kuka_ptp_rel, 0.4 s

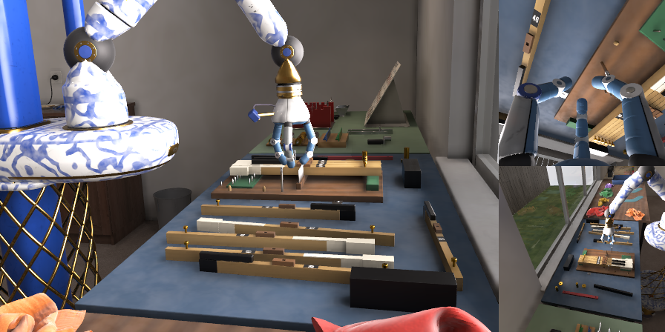R joints -20 41 -8 108 8 31 -81, 500 103 869, 2 -1 -100, 2 100 -1, 34, tips 0 -25 146, 22 12 147, -22 13 146. Torso joints 584. Base. Camera 684 -1070 1137, -23 94 -23, 97 23 -5

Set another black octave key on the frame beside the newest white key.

PTP_REL {A1 12.03, A2 -3.26, A3 1.02, A4 8.80, A5 0.77, A6 -5.28, A7 -12.25}
SET_torso({t1 0.8})
